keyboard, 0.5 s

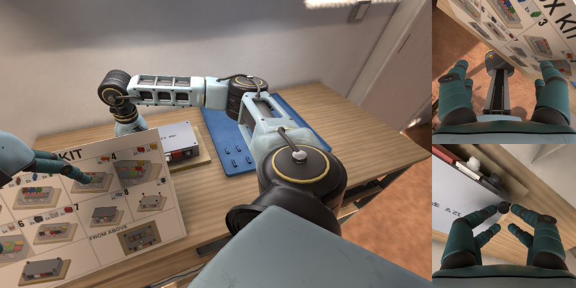R -247 448 419, -7 100 5, -60 -1 -80, 21, tips 17 -19 129, 19 19 130, -19 14 128, -19 -14 128. L -278 278 145, 0 100 0, 51 0 86, 112, tips 19 66 131, 19 -66 131, -19 -66 131, -19 66 131. Base. Head -59 45. Camera 543, 0 71 70, 100 0 0

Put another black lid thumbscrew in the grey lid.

R> d58 r29 w14 i1 q19 l2 z7 thumb 0 -1 1 index 0 1 0 middle 0 3 1 ring 0 -1 1
